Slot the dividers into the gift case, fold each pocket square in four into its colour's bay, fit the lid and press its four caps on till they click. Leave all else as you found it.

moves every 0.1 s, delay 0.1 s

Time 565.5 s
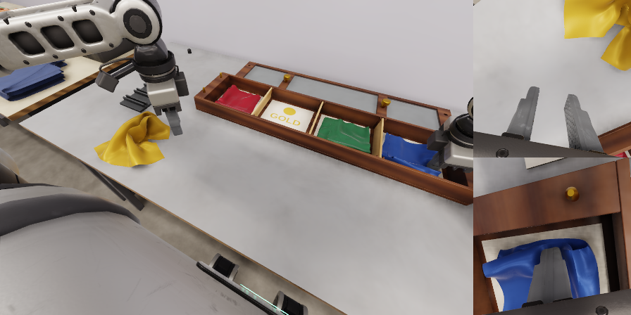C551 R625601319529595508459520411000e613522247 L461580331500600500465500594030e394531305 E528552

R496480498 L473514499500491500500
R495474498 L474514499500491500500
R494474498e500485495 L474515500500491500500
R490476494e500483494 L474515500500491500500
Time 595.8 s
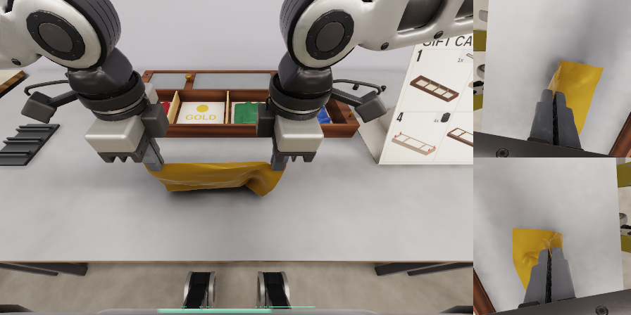C551 R518573297500600500500500400002e588503294 L464573296500600500500500600002e392516284 E500552

R500516483e497502503 L500515483
R501516483e496501503 L500516483
R500515483 L499516483
R500515484 L500515485
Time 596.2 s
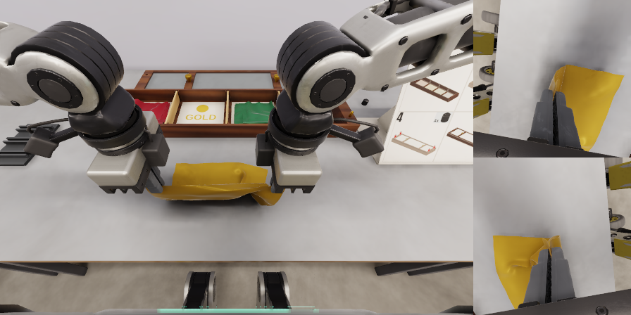C551 R518580289500600500500500400002e586504296 L464580289500600500500500600002e392519284 E500552

R500509490 L500509491
hold
L500500499
hold
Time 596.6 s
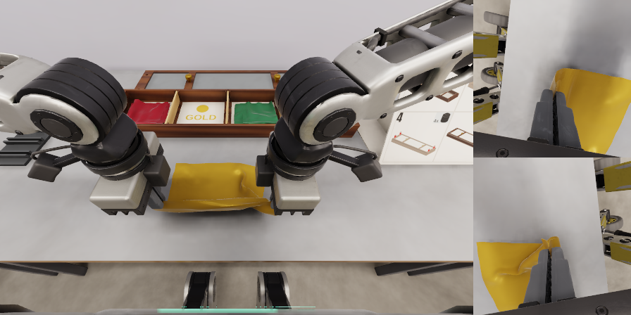C551 R518583286500600500500500400002e585505297 L464583285500600500500500600002e392520285 E500552

R500498502 L500498502
R500490511 L500489512
R500480522 L500480522
R500475526 L500476526
R500475526 L500475526
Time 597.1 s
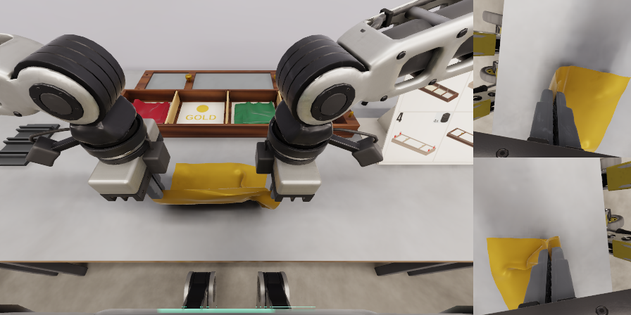C551 R518577292500600500500500400002e588503295 L464577292500600500500500600002e392517284 E500552

R500476526 L500475526
R500476527e500492496 L500476526
R499476527 L500476526
R499477525 L500477526
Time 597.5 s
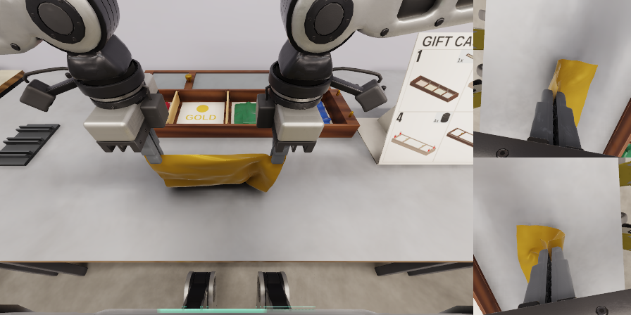C551 R518566304500600500500500400002e588500293 L464566303500600500500500600002e394513285 E500552

R500479525 L500478526
R500479525 L500479525e509489504
R500480524 L500480524
R500481524 L500481524
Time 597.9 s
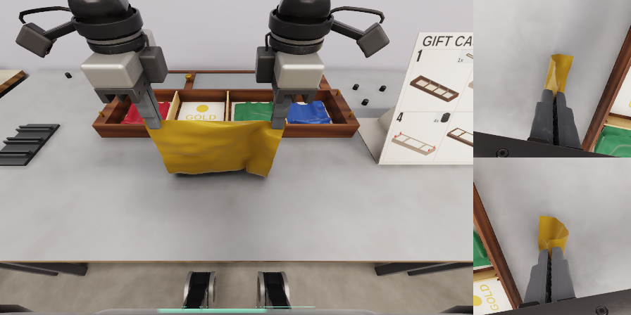C551 R517557315500600500500500400002e586499294 L464556315500600500500500600002e398509287 E500552

R500481524 L500481524
R500481524e491494501 L500481524
R500481524e489493501 L500481524
R500483522 L500482522
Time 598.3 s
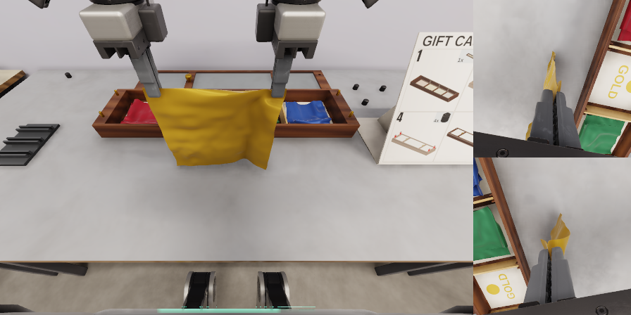C551 R517548326500600500500500400002e582496294 L464548325500600500500500600002e403507290 E500552

R500489514 L500489513
L500497504
hold
hold
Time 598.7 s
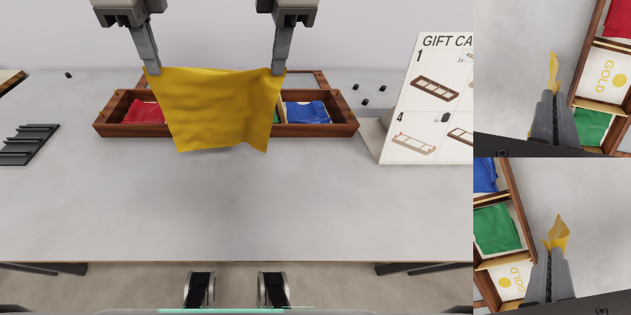C551 R517544330500600500500500400002e580496295 L464544330500600500500500600002e405505291 E500552

hold
hold
hold
hold
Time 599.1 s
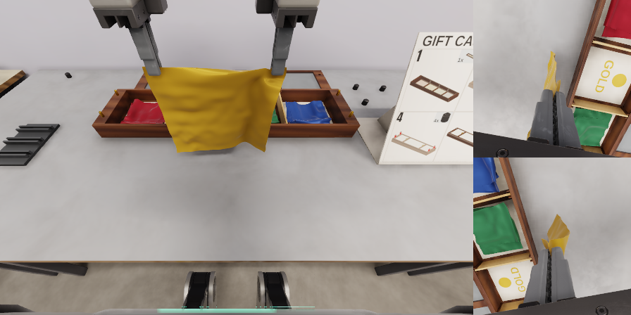C551 R517544330500600500500500400002e580496295 L464544330500600500500500600002e405506291 E500552

hold
hold
hold
hold
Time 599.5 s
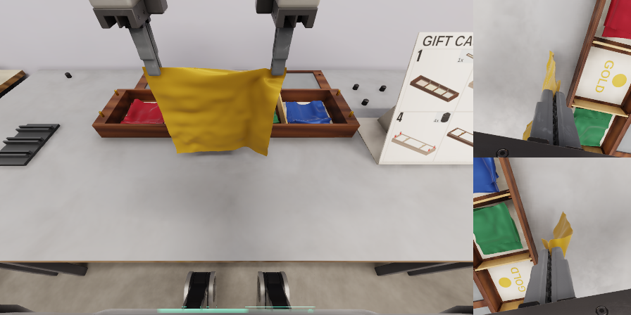C551 R517544330500600500500500400002e580496295 L464544330500600500500500600002e405506291 E500552

hold
hold
hold
hold
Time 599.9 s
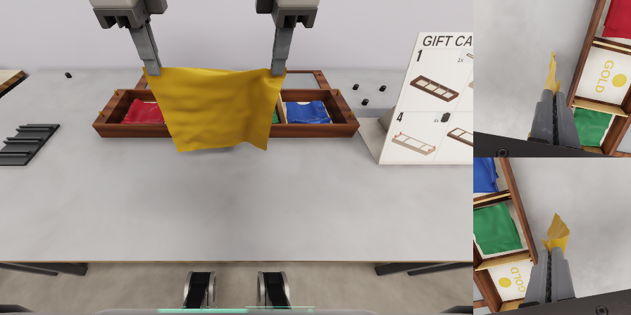C551 R517544330500600500500500400002e580496295 L464544330500600500500500600002e405506291 E500552

hold
hold
hold
hold
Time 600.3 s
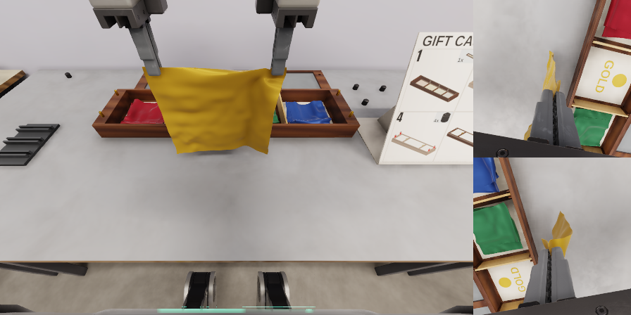C551 R517544330500600500500500400002e580496295 L464544330500600500500500600002e405506291 E500552

hold
hold
hold
hold
